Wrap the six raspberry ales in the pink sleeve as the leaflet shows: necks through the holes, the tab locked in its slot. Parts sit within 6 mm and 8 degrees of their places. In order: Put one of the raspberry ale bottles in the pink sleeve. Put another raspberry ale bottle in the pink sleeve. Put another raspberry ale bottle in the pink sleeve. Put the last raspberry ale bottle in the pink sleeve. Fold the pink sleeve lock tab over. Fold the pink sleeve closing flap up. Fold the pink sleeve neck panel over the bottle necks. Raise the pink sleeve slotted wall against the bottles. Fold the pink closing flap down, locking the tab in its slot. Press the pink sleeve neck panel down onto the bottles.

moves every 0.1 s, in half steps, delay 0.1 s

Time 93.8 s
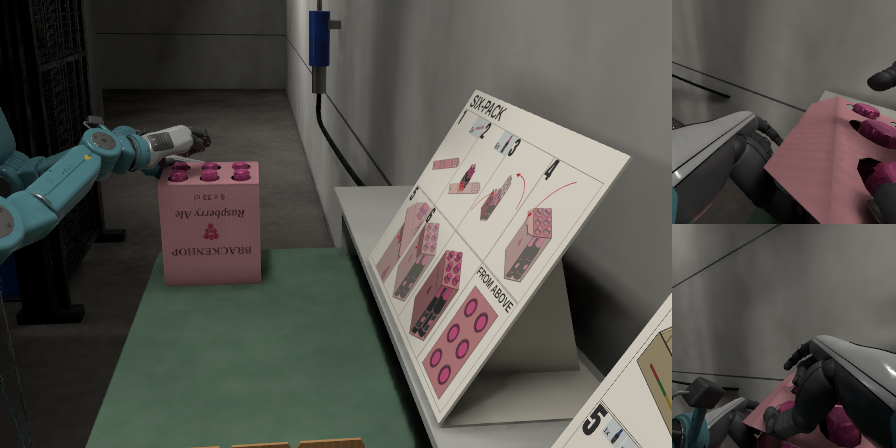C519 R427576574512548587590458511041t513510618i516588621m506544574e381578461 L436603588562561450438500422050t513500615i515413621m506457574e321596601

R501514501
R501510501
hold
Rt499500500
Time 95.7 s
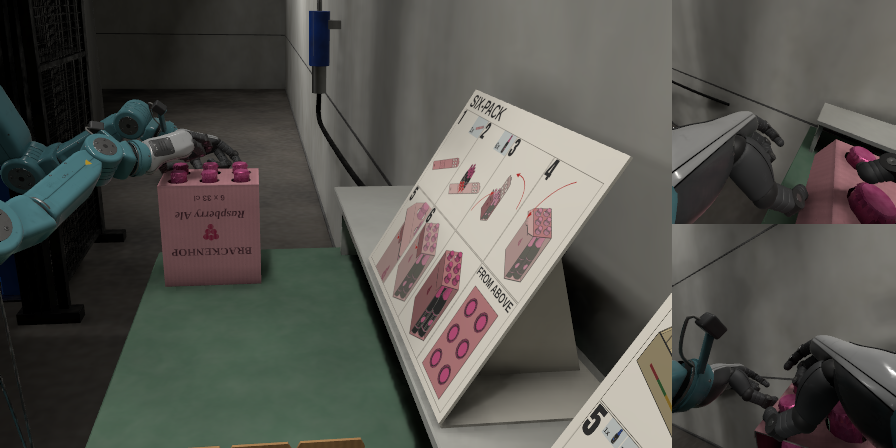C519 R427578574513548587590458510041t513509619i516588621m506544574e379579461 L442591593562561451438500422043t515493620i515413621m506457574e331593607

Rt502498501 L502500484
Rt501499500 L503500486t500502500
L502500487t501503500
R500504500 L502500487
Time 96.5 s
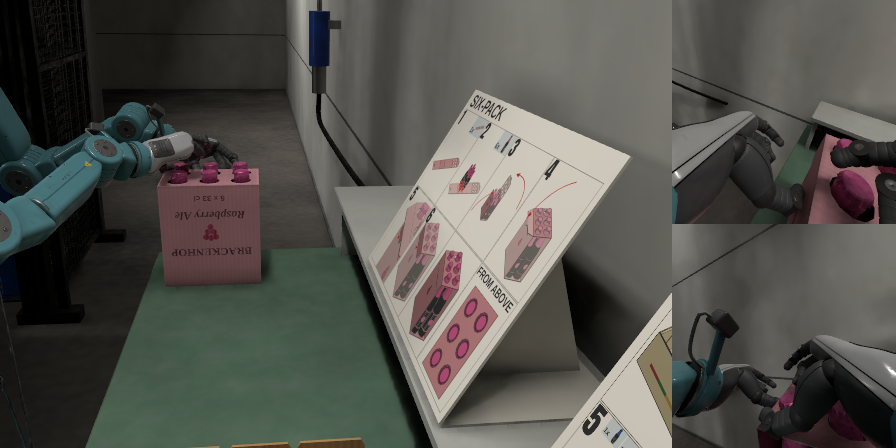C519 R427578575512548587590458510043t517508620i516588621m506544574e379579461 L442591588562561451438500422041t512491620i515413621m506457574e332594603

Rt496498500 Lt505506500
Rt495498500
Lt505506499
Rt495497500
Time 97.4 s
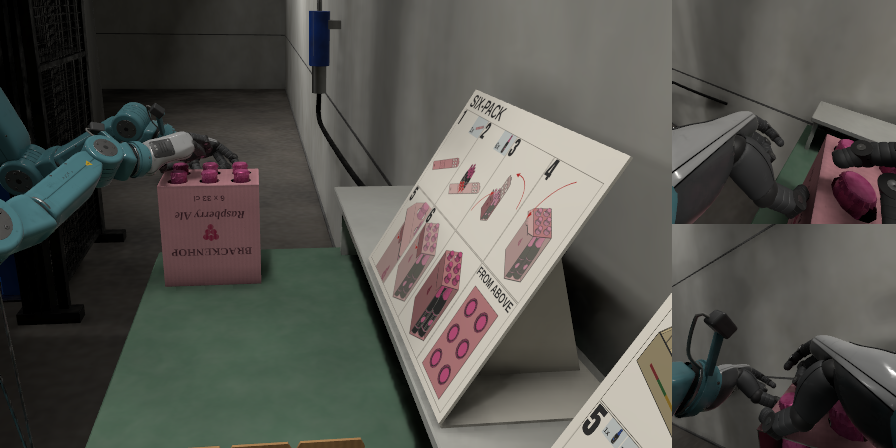C519 R427578575512548587590458510043t516507620i516588621m506544574e380579462 L442591590561561450437500422046t518496620i515413621m506457574e331593605

R499504507t494497499 L478490546t498498500e478492538
R496490504t493497499 L465482559501504501500t497498501
R494470497t494497499 L455474566503506503500t497498501
R496454482499506501500t498498500 L453466566503508503500t498499501
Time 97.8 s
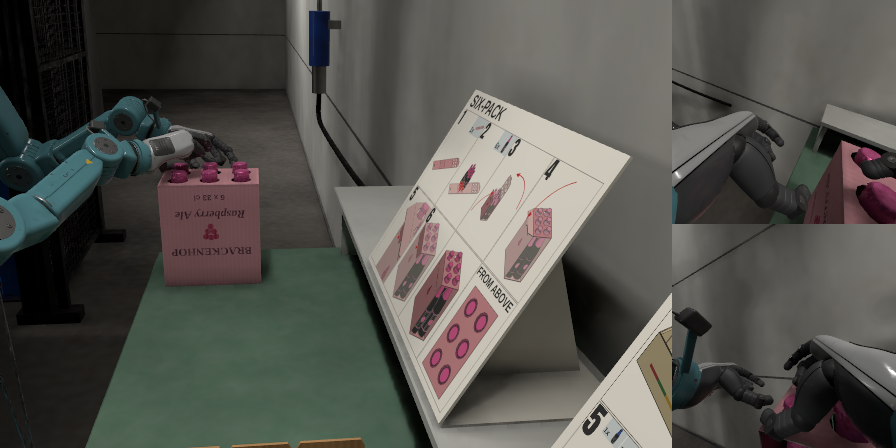C519 R426576576512548587590458510045t511505619i516588621m506544574e381578463 L436588600560562450436500423045t517495619i515413621m506457574e324590616

R500448463497512506500t504501501e519478479 L455464557503510503500
R506448444494518511500t505502501 L466474542503510503500
R514454428491522514500 L478484527
R519466420491524517500 L491492511
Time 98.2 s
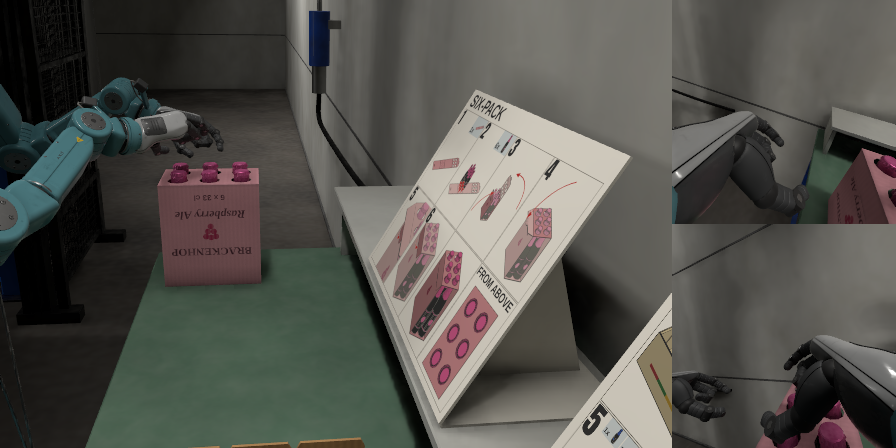C519 R427565566518552584593464502045t514506620i516588621m506543574e384574457 L427582611556564448432500427044t515494620i515413621m506457574e318584627

R528472417491526517500t501500500e515478463
R536482414491526517500e515476461
R543492413493524518500e510478456 L501500501
R546498416493522518500e508478459
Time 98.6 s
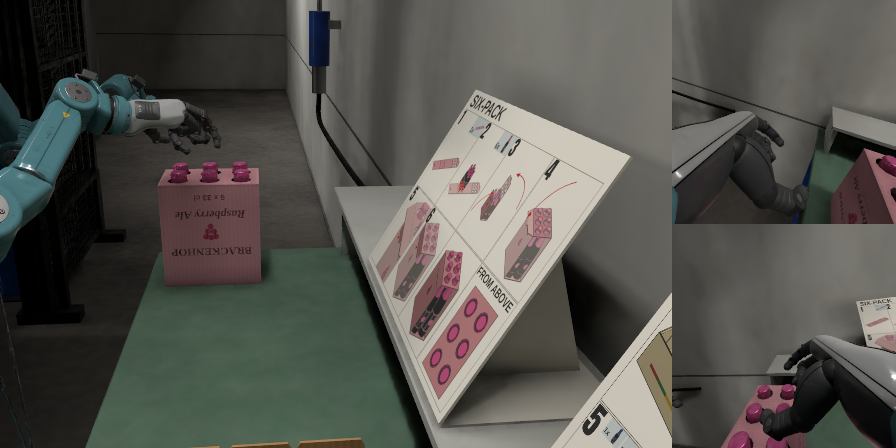C519 R433561550525558577596474488044t515506620i516588621m506544574e386571450 L426581612556564447431500427044t515494620i515413621m506457574e317584627

R542500426491520517500 L500500500
R530500445494516511500
R520500466497510508500 L500500500500502500500
R510500485 L500500500
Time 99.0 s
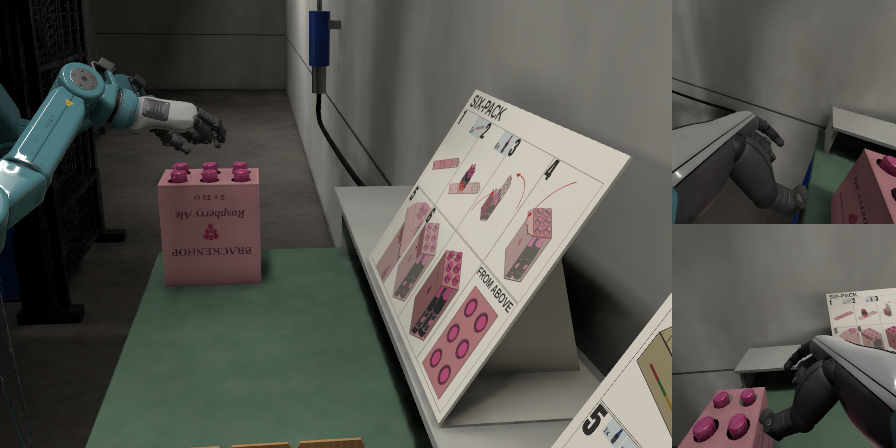C519 R441561534529565570596484475044t515506620i516588621m506544574e387567443 L427581612556564447432500427044t515494620i515413621m506457574e318584627

hold
hold
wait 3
L500502500
hold
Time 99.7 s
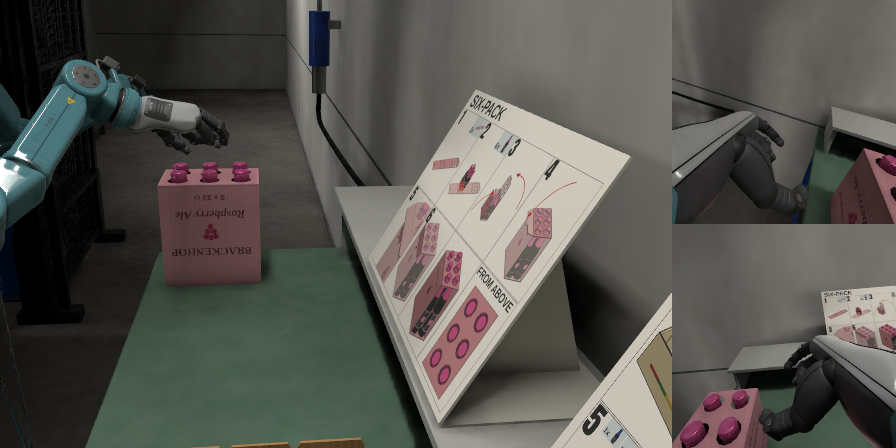C519 R443561532529566569595486474044t515506620i516588621m506544574e387566442 L427581612555564447431500428044t515494620i515413621m506457574e318584627

hold
hold
hold
hold
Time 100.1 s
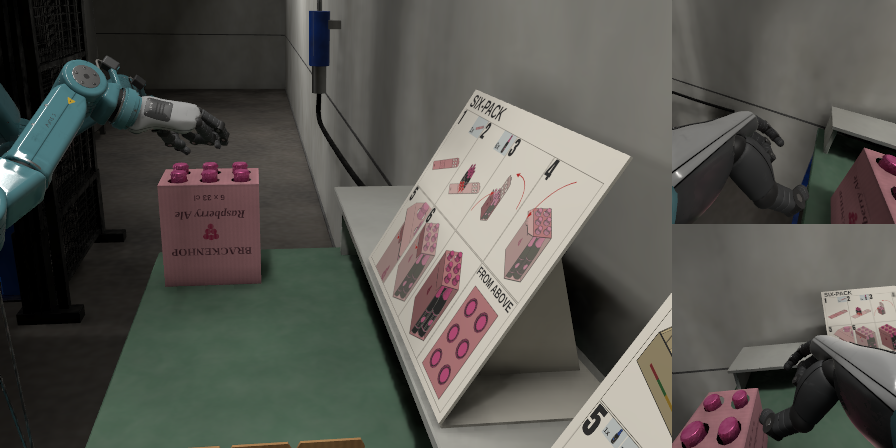C519 R443561532529566569595486474044t515506620i516588621m506544574e387566442 L427581612555564447431500428044t515494620i515413621m506457574e317584627

hold
hold
hold
hold
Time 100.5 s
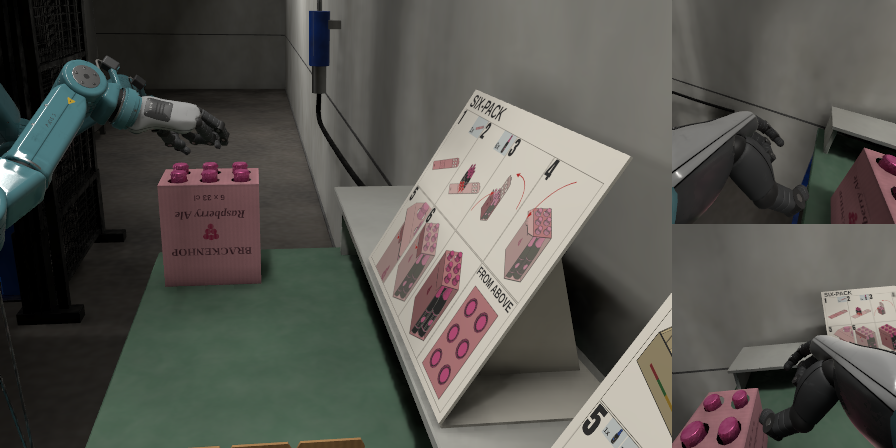C519 R443561532529566569595486474044t515506620i516588621m506544574e387566442 L427581612555564447431500428044t515494620i515413621m506457574e317584627

done
